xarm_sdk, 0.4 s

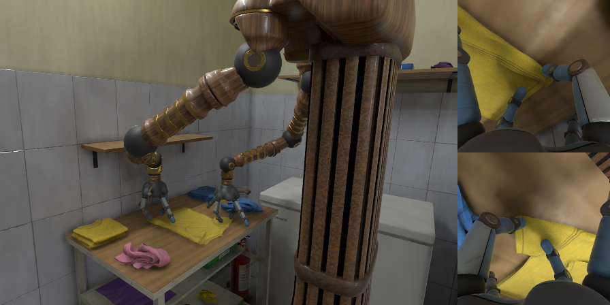R 470 -175 20, 0 0 -100, 19 98 0, 47, tips 0 -33 179, 146 0 157, 0 34 179, -146 0 158. L 737 61 45, 2 -2 -100, 11 99 -2, 48, tips 0 34 179, 145 0 159, 0 -34 179, -138 0 165. Base. Camera -284 890 592, 57 -81 -17, -82 -58 3
right.set_servo_cartesian([470.5, -175.4, 19.9, 179.9, 0.0, 168.8])
right.set_gripper_position(206)
right.move_thumb(0.0, -33.4, 178.9)
right.move_index(146.3, -0.1, 157.3)
right.move_middle(-0.1, 33.6, 178.9)
right.move_ring(-145.9, -0.1, 157.7)
left.set_servo_cartesian([737.0, 60.9, 44.7, -179.0, 1.5, 173.9])
left.set_gripper_position(208)
left.move_thumb(0.0, 33.8, 178.7)
left.move_index(145.0, -0.1, 158.6)
left.move_middle(0.0, -33.6, 179.0)
left.move_ring(-137.8, 0.1, 164.6)
base.move(0.0, 0.0, 0.0)

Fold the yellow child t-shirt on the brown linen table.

right.set_servo_cartesian([470.5, -175.5, 19.6, 179.9, 0.0, 168.8])
right.set_gripper_position(214)
right.move_thumb(0.0, -34.0, 179.3)
right.move_index(145.6, -0.1, 157.1)
right.move_middle(-0.1, 33.7, 179.1)
right.move_ring(-146.2, -0.1, 157.4)
left.set_servo_cartesian([735.7, 66.0, 38.9, -178.8, 0.7, 174.0])
left.set_gripper_position(207)
left.move_thumb(0.0, 33.7, 178.8)
left.move_index(146.5, 0.0, 157.0)
left.move_middle(0.0, -33.7, 179.0)
left.move_ring(-142.4, 0.1, 160.3)
base.move(0.2, 0.0, 0.0)
